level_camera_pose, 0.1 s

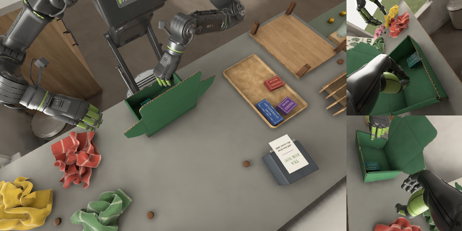R -313 567 244, 8 100 0, 98 -8 -19, 41, tips 15 19 124, 21 75 125, 4 75 125, -13 76 122, -27 78 109. L -62 631 411, 12 98 -13, 77 0 64, 0, tips 15 -42 124, 19 -51 126, 6 -44 69, -10 -40 61, -21 -39 55. Base. Camera 741, -6 92 39, 100 6 0
R422642311508600500598492481041t500500500i500500500m500500500r500500500l500500500 L485658353512598487577500564000t500500500i500500500m500500500r500500500l500500500 B500500500

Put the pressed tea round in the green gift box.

R422642311508600499598492481041 L494655357514598490560499580034t501534501i498463500m500500505r500501503l500500502
